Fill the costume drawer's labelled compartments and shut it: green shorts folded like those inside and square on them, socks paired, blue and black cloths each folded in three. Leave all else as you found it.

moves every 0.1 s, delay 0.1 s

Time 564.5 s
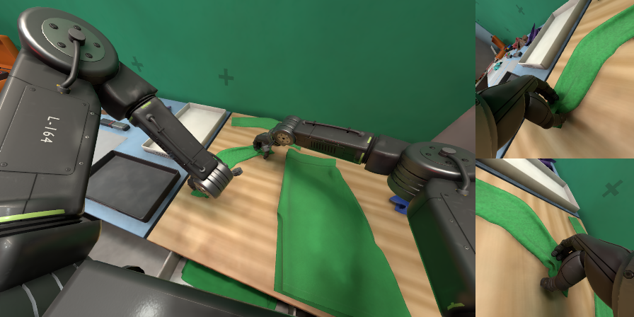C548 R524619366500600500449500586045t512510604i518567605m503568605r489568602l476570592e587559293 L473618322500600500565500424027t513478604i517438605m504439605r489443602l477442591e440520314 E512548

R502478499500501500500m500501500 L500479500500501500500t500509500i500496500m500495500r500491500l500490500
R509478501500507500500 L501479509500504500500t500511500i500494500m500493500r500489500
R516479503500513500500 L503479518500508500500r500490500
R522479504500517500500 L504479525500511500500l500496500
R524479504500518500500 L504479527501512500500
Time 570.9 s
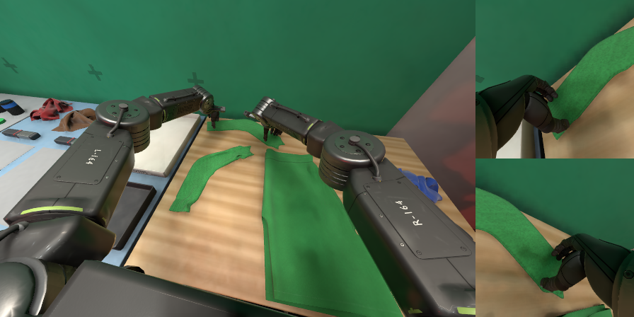C548 R535616388500600500561500579046t512510604i518568605m503568605r489568602l476570592e554559301 L472616411500600500488500401045t513490604i517432605m504432605r489431602l477430592e438554321 E512548

R501506500 L500506500
R501506500 L500506500
R501506499501500500500e494511499 L500506500
R501506499e493512498 L500506499e508504502
R501505498
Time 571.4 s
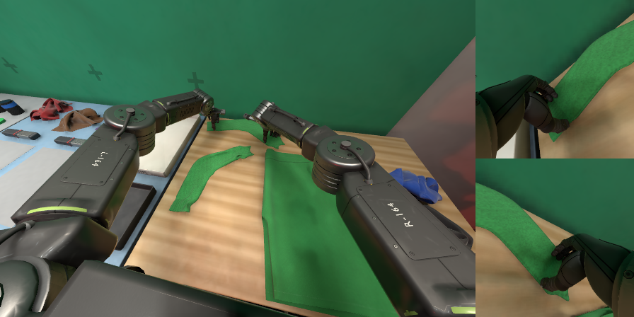C548 R535619389500600500561500579046t512510604i518568605m503568605r489568602l476570592e551561301 L472619412500600500488500401045t513490604i517432605m504432605r489431602l477430592e440557321 E512548

R501502498 L500500498
Rm501500500 Lm500500501
Li500499501
hold
Rt500503500i500497500m500498500r500497500l500498500 Lt500496500i500503500m500502500r500503500l500503500
Rt500505500i500495500m500495500r500495500l500496500 Lt500494500i500505500m500505500r500505500l500505500
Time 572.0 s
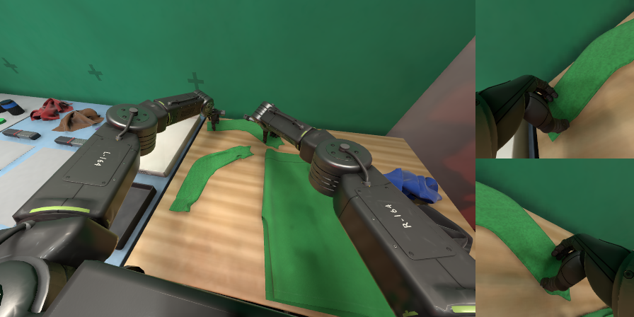C548 R535620389500600501561499579045t513510604i518568605m504568605r489568602l476570592e551563301 L472620412500600500488500401045t513490604i517432606m504432605r489431602l477430592e441557322 E512548

Rt500505500i500495500r500495500 Li500505500r500505500l500505500
Rt500505500i500495500m500496500r500495500l500496500 L501500498t500496500i500505500m500505500r500505500l500505500
Rt500504500i500495500m500496500r500495500l500496500 Lt500497500i500506500m500505500r500505500l500505500
Rt500504500i500495500m500496500r500495500l501496500 Lt500497500i500506500m500505500r500505500l500505500
Rt500504500i500495500m500496500r500495500l501496500 Lt500496500i500506500m500505500r500505500l500505500
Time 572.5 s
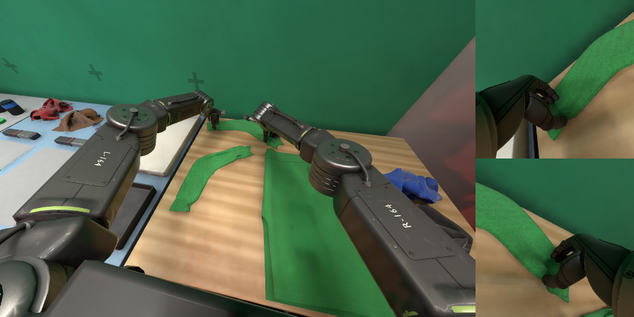C548 R535620389500600501561499579033t513516605i518562605m503562605r489560602l476564592e551563301 L472620413500600500488500401031t513483604i517439606m504439605r489439602l477438592e441557322 E512548

Rt500504500i500495500m500496500r500495500l500496500 Li500506499m500505500r500505500l500505500
Rt500505500i500495500m500496501r500495500l500496500 Lt499496500i500507499m500505500r500505500l500505500
Rt500505500i500495500m500496501r500495500l500495500 Lt499496500i500506500m500505500r500505500l500505500
Rt500505500i500495500m500496500r500495500l500495500 Lt500496500m500505500r500505500l500505500
Rt500505500i500495500m500495500r500495500l500495500 Lt500496500i500504500m500504500r500505500l500505500
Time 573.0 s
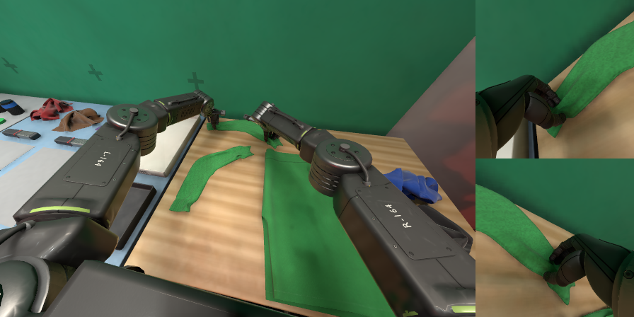C548 R535620389500600501561499579021t513522605i518556605m504556605r489553602l477557592e551563301 L472620413500600500488500401018t512478604i517448605m504447605r489447602l477446592e441557322 E512548

Rt500505500i500495500m500495500r500495500l500494500 Lt500496500i500506500m500505500r500505500l500505500
Rt500505500i500495500m500495500r500495500l500494500 Lt500496500m500505500r500505500l500505500
Rt500505500i500495500m500495500r500495500l500494500 Lt500495500i500506500m500505500r500505500l500505500
Rt500506500i500494500m500495500r500495500l500494500 Lt500495500i500506499m500505500r500505500l500505500
Rt500506500i500494500m500495500r500495500l500494500 Lt500495500i500506499m500505500r500505500l501505500
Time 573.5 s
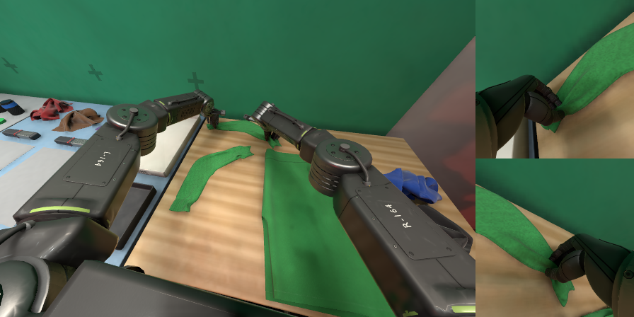C548 R535620389500600501561499579007t513529605i518549606m504548605r489545602l477548592e551563301 L472620413500600500488500401006t513473605i517455606m504454605r489455602l476454592e441557322 E512548

Rt500506500i500494500m500495500r500495500l500494500 Lt500494500i500506499m500505500r500506500l501505500
Rt500507500i500493499m500495500r500495500l501494499 Lt500493500m500506500l501504500
Rt500508499i500493498m500494500 Lt500496499i500503499m500505499
Ri499496499m500498499 Lt501479493i499510496m500507497
Rt502523492i498488496m500494497 Lt504464482i498518491m501510494
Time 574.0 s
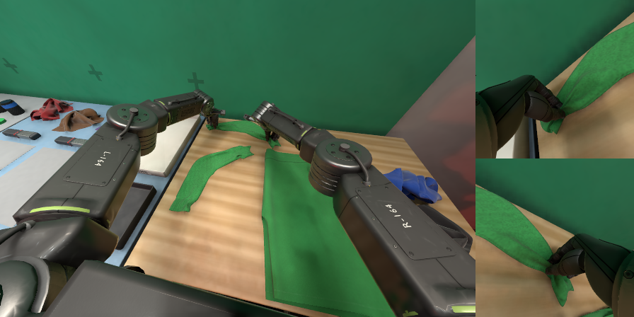C548 R535619389500600501561499579000t512531606i519544606m503544607r489538602l477540591e551563301 L472619413500600500488500401002t513473606i518458605m504458607r489461602l477460592e441557322 E512548

Rt505539481i497480490m501489494 Lt506455473i497523487m501513492
Rt507547472i497474486m501485493
hold
hold
Rm500486492
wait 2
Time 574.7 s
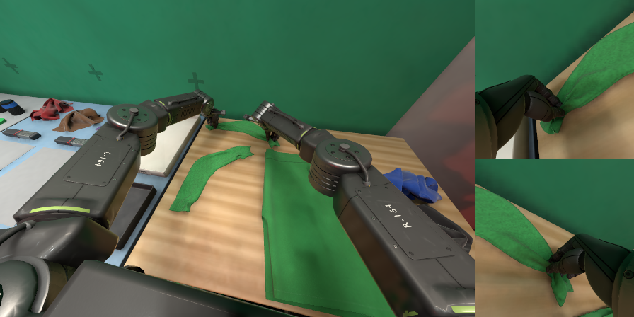C548 R535619389500600500561499579000t512534606i518544606m504544606r489538602l477540591e550563301 L472619413500600500488500401000t513471606i518457606m504458606r489461602l477460592e441557322 E512548

hold
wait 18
R501495497 L500494498
R501488496 L500488497
R500482495 L500482496
R500479494 L500478494
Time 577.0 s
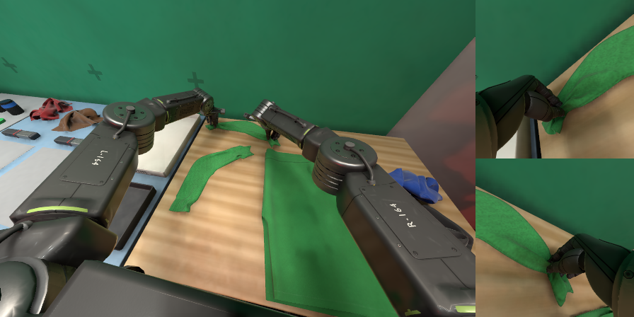C548 R535617388500600500561500579000t512535606i518544606m503544606r489538602l477540591e552562300 L472617412500600500488500401000t514470605i518457606m504459606r489461602l477460592e440556321 E512548

R500479494 L499478493
R500479494 L499478494
R499477493 L498477493
R498475491 L498474491
R496473489e509481500 L496472489
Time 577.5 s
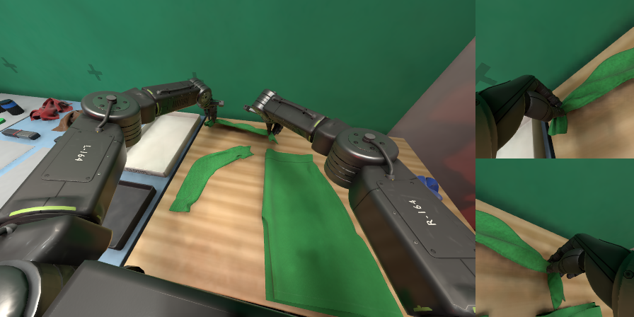C548 R534608386500600500561500579000t512535606i518544606m503544606r489538602l477540591e558557301 L471608410500600500488500401000t514470605i518457606m504459606r489461602l477460592e435549320 E512548

R496471488e508477499 L496472488
R496472488e505473499 L495472488
R496473488e504474498 L496472488
R496475488499498500500e505477497 L496474487
R496476486499497500500e507477496 L496477486
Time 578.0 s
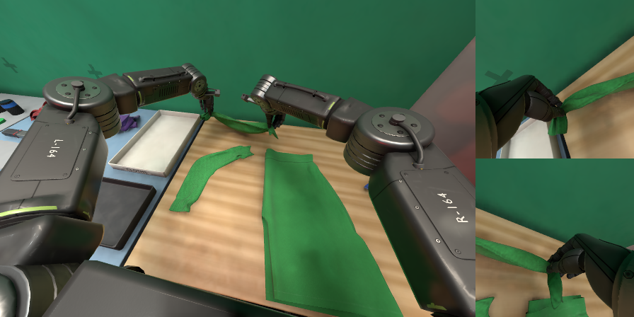C548 R532595382500600501561499579000t512535606i518544606m503544606r489538602l477540591e562546300 L469595405500600500488500401000t514470605i518457606m504459606r489461602l477460592e428542318 E512548

R496478486500496500500e508477495 L496479486
R496479486500495500500e507475494 L495479486
R496479486500495500500e505475494 L495479486
R496480486499496500500e503476493 L495480486
R497486490e501484494 L497485490
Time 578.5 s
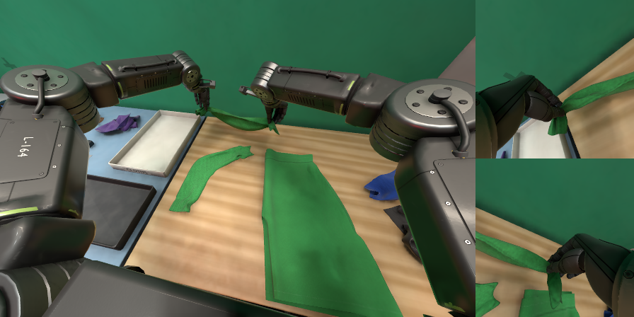C548 R530586376500600501555499583000t512535606i518544606m503544606r489538602l477540591e566535298 L467586400500600500488500401000t514470605i518457606m504459606r489461602l477460592e421536314 E512548

hold
R500498498500499501500
hold
hold
R501499498500500500500 L501499498
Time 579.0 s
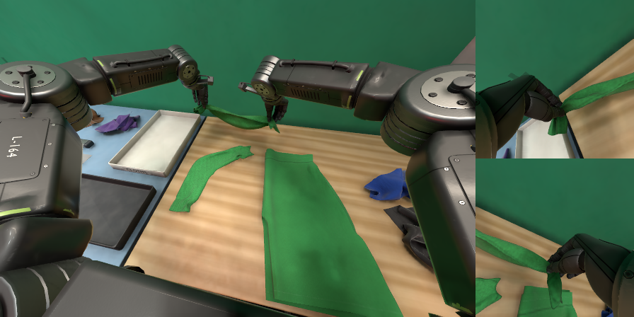C548 R529583375500600500554500584000t512535606i518544606m503544606r489538602l477540591e567530297 L466583398500600500488500401000t514470605i518457606m504459606r489461602l477460592e419534313 E512548

hold
hold
hold
B500500501
B496500511
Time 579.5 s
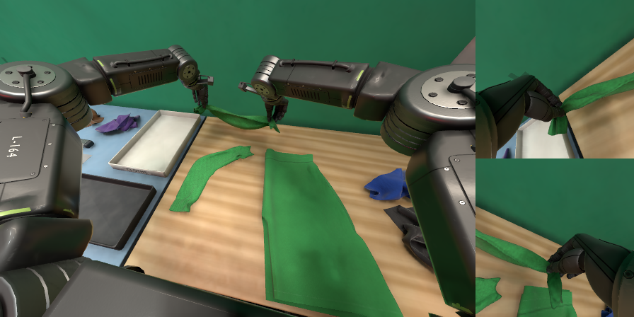C548 R529583375500600500554500584000t512535606i518544606m503544606r489538602l477540591e567530297 L466583398500600500488500401000t514470605i518457606m504459606r489461602l477460592e419534313 E512548

B491500529
B487499544
B486499548
B487500540
B492500523
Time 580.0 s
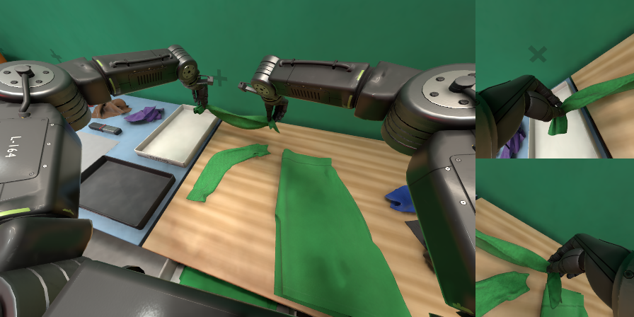C548 R529583374500600500554500584000t512535606i518544606m503544606r489538602l477540591e569530297 L466583398500600500488500401000t513470605i518457606m504458606r489461602l477460592e421534315 E512548

hold
hold
hold
hold
hold
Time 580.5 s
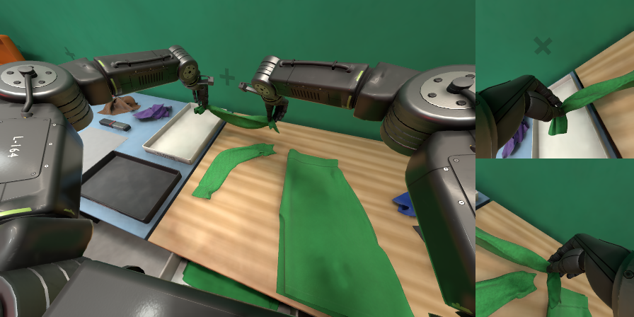C548 R529584375500600500554500584000t512535606i518544606m503544606r489538602l477540591e566530296 L466583398500600500488500401000t513470605i518457606m504458606r489461602l477460592e419534313 E512548

hold
hold
hold
hold
hold
